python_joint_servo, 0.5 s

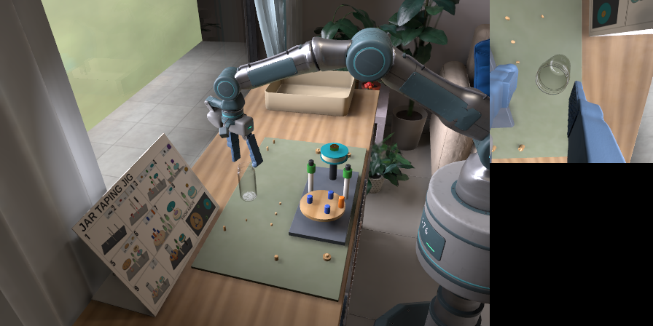R joints 17 52 58 0 70 113, 711 -216 156, 0 0 -100, 76 -65 0, 71. Torso joints 228. Base. Camera 677 841 856, 1 -82 -57, -100 4 -8
arm.servo_j([0.305, 0.901, 1.011, -0.005, 1.224, 1.977])
arm.gripper.move(0.071)
torso.move(0.228)
base.move(0.000, 0.000, 0.000)

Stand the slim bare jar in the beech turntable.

arm.servo_j([0.304, 0.921, 1.033, -0.004, 1.179, 1.978])
